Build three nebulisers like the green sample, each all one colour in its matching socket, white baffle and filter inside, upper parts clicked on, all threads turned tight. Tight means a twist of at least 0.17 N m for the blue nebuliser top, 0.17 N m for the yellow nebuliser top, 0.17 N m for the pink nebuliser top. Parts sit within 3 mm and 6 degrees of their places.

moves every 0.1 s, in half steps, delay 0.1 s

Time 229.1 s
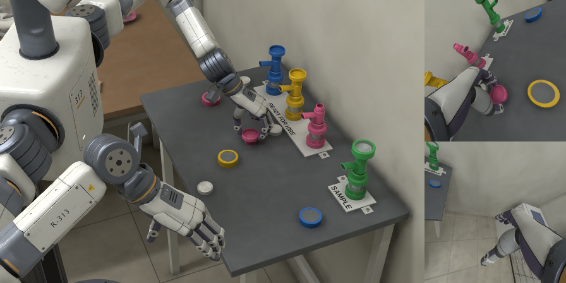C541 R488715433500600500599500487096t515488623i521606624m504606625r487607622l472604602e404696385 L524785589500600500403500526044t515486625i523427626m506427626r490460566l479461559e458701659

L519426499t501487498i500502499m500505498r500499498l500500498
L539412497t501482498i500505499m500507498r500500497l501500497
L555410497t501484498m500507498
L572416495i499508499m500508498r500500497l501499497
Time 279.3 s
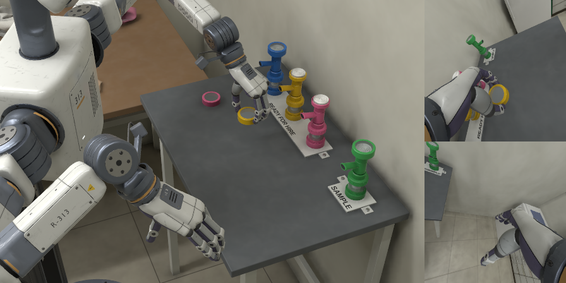C541 R487715433500600500599500487096t515488623i521606624m504606625r487607622l472604602e404697384 L525762586500600500419500559048t515488624i524425626m507424625r491460559l479460554e451698662

L571452568500474500500
L573454569503474499500e510482494
L573452569503474499500r499499499l500499499
L573454569501472498500
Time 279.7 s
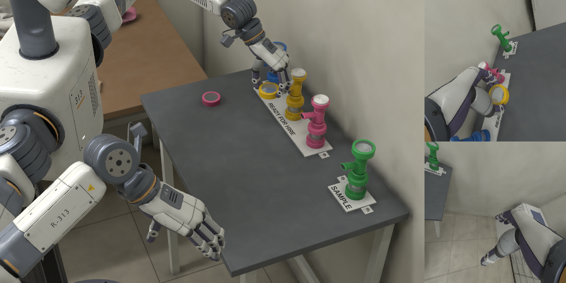C541 R487715433500600500599500487096t515488623i521606624m504606625r487607622l472604602e404697384 L539752600500600500410500543048t515488624i524425625m507424625r491459557l479459552e452695661

L572460571500474500500
L566476566500480500500t500484498r500498499l500499499
L556494555500488500500
L536514534501494498500
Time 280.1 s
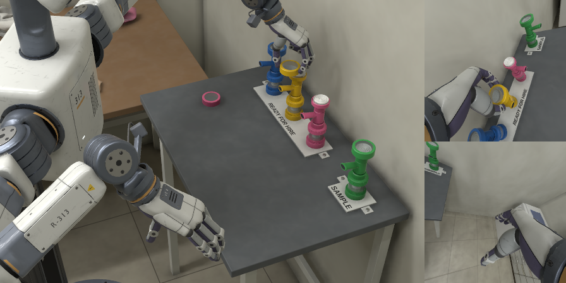C541 R487715433500600500599500487096t515488623i521606624m504606625r487607622l472604602e404697384 L553745614500600499404500528048t515488624i524425625m507424625r490457556l478458551e457693659

L517522514
L504518505
hold
hold
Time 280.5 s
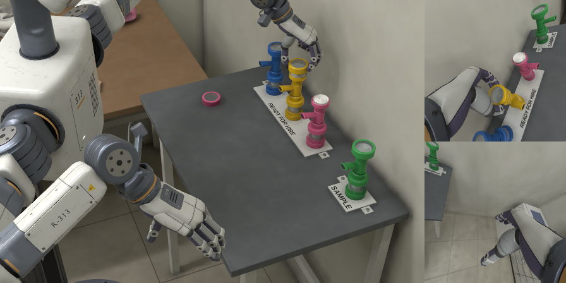C541 R488715433500600500599500487096t515488623i521606624m504606625r487607622l472604602e404697384 L556748617500600500404500527048t514488624i524425625m507424625r490457556l478458551e458694659

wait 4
L501500498
L501502498499500502500
L502502497498500503500
L502502497t502484498m499508498
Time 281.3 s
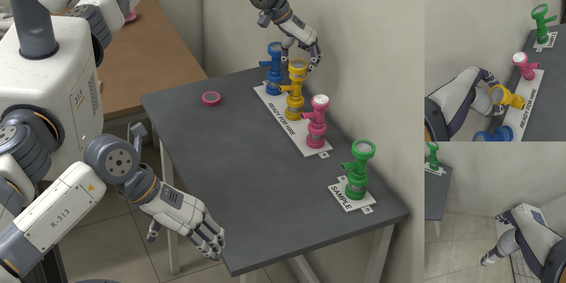C541 R487715433500600500599500487096t515488623i521606624m504606625r487607622l472604602e404697384 L556749617500600499404500527048t514488624i524425625m507424625r490457556l478458551e459694658

L504504498499500502500
L502508501
L500512500
L499514502
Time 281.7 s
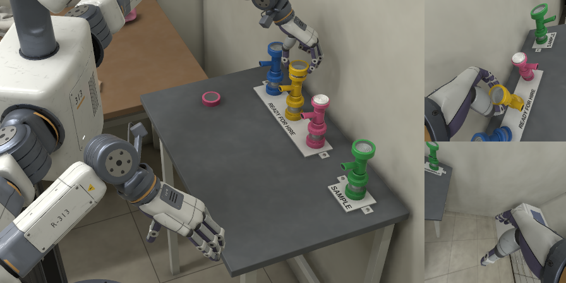C541 R487715433500600500599500487096t515488623i521606624m504606625r487607622l472604602e404697384 L557750616499600499404499527048t515488624i524425625m506424625r490457556l478458551e459694658

L500512500
L500512500
L500510500
hold
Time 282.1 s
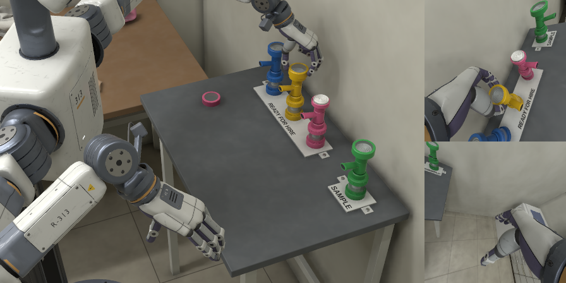C541 R487715433500600500599500487096t515488623i521606624m504606625r487607622l472604602e404697385 L557752616499600499404499527048t515488624i524425625m506424625r490457556l478458551e459694658

hold
hold
L500502500t501488499i500506499m500506499
L500500500t500496500i500502500m500502500
Lt500501500i500499500m500499500
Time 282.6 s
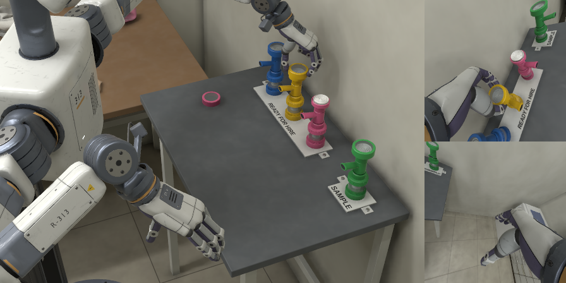C541 R487715433500600500599500487096t515488623i521606624m504606625r487607622l472604602e404697384 L556752616499600499404499527049t515488624i524425625m506424626r490457556l478458551e459694658

L499500502t500503500i500497500m500497500
L499494502t500505500i500495500m500495500
L498486503501500498500i500492500m500492500r500502504l501502503
L496480502t500501500i500494500m500495500l501503504
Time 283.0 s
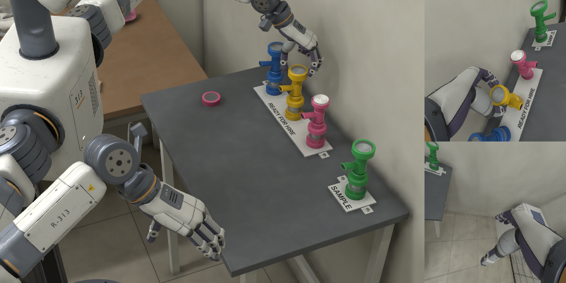C541 R488715433500600500599500487096t515488623i521606624m504606625r487607622l472604602e404697384 L556751616499600499404499527056t515492624i524421625m506420626r490457556l478458551e459694658

L496482502502500497500t500498500r500502507l500501504
Lt500497500r500500504l500501502
L500496500r500500504l500500502
hold
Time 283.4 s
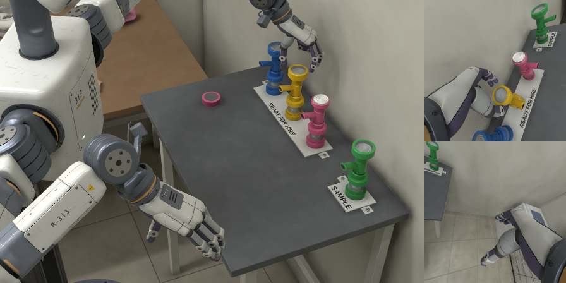C541 R487715433500600500599500487096t515488623i521606624m504606625r487607622l472604602e404697384 L556748617501600500404501527060t515491624i524416625m506416626r490459563l478460556e458694659

Lr500500502l500500502
Lr500500502
Lt500488500i500512500m500512500r500501502l501501503
hold
L500504500t500489500i500512500m500513500
